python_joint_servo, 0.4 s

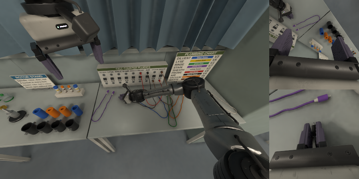R joints 74 55 -101 97 15 -17 -111, 629 -258 22, 76 41 -50, 48 -88 0, 12. L joints 137 -1 -106 64 139 -98 62, 471 -76 477, 0 0 -100, 0 100 0, 94. Torso joints 257. Base. Camera 220 -51 605, 51 -44 -74, -65 -76 0
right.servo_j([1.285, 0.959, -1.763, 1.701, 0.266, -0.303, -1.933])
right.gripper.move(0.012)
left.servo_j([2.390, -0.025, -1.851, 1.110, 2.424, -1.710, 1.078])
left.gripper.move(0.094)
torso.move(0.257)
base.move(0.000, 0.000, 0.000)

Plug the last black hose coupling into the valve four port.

right.servo_j([1.339, 0.985, -1.765, 1.764, 0.306, -0.411, -1.910])
right.gripper.move(0.000)
left.servo_j([2.390, -0.024, -1.851, 1.111, 2.424, -1.710, 1.078])
